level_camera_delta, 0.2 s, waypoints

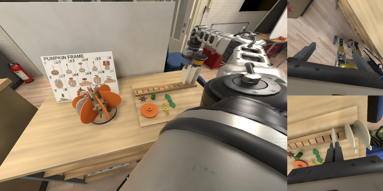R 304 334 616, 0 100 1, 98 0 22, 3. L -345 206 -105, 0 100 0, 67 0 74, 110. Base. Head -48 45. Camera 508, 0 71 71, 100 0 0

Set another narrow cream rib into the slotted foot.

R413460459500500500498 L500500500 B500500500 E504499
